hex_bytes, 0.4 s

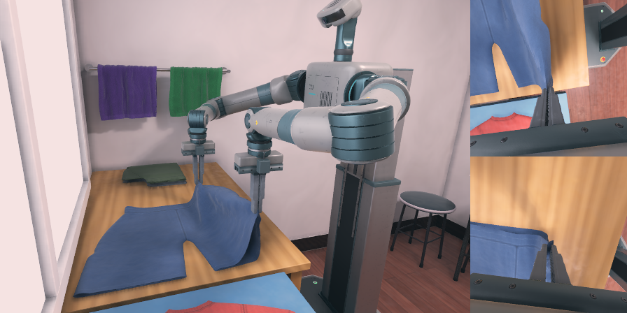R -140 466 1217, 0 100 0, 95 0 31, 9. L 73 399 831, 0 100 1, 95 -1 31, 2. Base. Camera 1335, 1 28 96, 100 -3 0

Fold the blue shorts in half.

7FC696741800800800F357F75966C48087EE7FFFE3800800800
